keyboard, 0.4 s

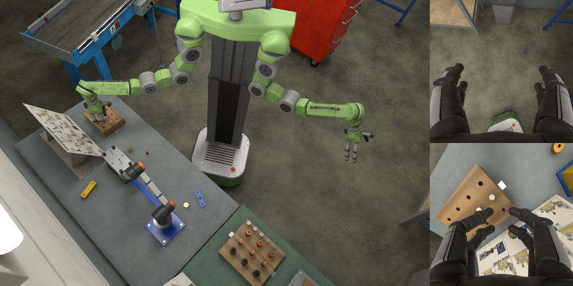R -596 1365 955, 0 100 0, 10 0 -100, 25, tips 19 -21 146, 18 21 147, -18 20 146, -18 -20 147. L 764 1243 713, 42 87 -27, -61 5 -79, 126, tips 18 74 147, 18 -74 147, -18 -74 147, -18 74 147. Base. Camera 1505, 3 86 51, 100 -4 0

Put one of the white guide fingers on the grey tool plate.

R> a22 f44 w44 q18 x1
